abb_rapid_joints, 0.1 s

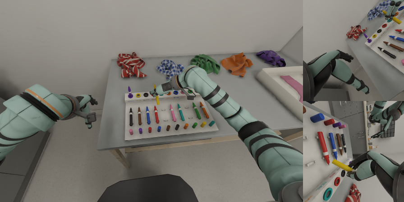R joints 44 40 -26 103 98 -77 -48, 530 -94 109, 51 20 -84, -23 97 9, 9, tips 12 30 105, 21 51 106, 5 52 105. L joints 48 49 -27 144 108 -153 133, 400 170 177, 0 0 -100, -100 0 0, 81, tips 13 10 103, 18 -89 104, 3 -90 105. Torso joints 224. Base. Camera 152 -11 540, 61 -9 -79, -13 -99 2
T_ROB_R: MoveAbsJ [44.1,40.0,-25.9,103.3,98.2,-76.6,-48.1], vmax, fine, tool0;
T_ROB_R: g_MoveTo 8.5;
T_ROB_R: Set_thumb [12.5,30.4,104.5];
T_ROB_R: Set_index [20.7,51.2,105.7];
T_ROB_R: Set_middle [5.4,51.8,105.0];
T_ROB_L: MoveAbsJ [48.3,48.8,-26.9,143.9,107.8,-152.9,132.7], vmax, fine, tool0;
T_ROB_L: g_MoveTo 80.6;
T_ROB_L: Set_thumb [12.7,10.3,103.3];
T_ROB_L: Set_index [17.8,-89.1,104.2];
T_ROB_L: Set_middle [3.4,-89.6,105.2];
Set_torso [223.7];
Set_base [0.0,0.0,0.0];

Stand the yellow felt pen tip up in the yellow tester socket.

T_ROB_R: MoveAbsJ [42.7,30.4,-25.8,102.0,85.1,-66.9,-61.6], vmax, fine, tool0;
T_ROB_R: g_MoveTo 0.0;
T_ROB_R: Set_thumb [14.0,42.3,100.8];
T_ROB_R: Set_index [19.4,44.5,103.7];
T_ROB_R: Set_middle [5.1,46.6,103.0];
T_ROB_L: MoveAbsJ [48.3,48.7,-26.9,143.9,107.7,-152.9,132.6], vmax, fine, tool0;
Set_base [0.1,0.0,0.0];
